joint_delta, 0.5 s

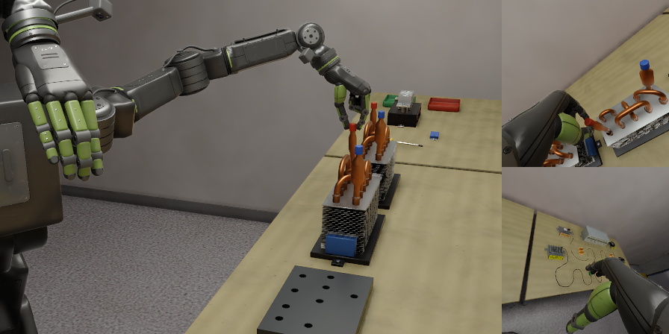R joints 124 8 -79 90 -93 101 -99, 422 55 379, 0 0 -100, 100 0 0, 96, tips 15 -12 123, 21 106 124, 4 106 125, -13 107 122, -28 104 102. L joints 70 118 -61 55 108 -68 -26, 145 820 248, 4 2 -100, -82 -58 -5, 3, tips 15 -35 125, 15 -61 125, 7 -45 63, -10 -43 56, -22 -42 51. Torso joints 415. Base. Camera 1156 -205 610, -77 56 -31, 59 81 0

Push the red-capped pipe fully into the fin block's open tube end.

L486485509475497484493497t501490497i502510497m500500500r500500500l500500500 B500500500
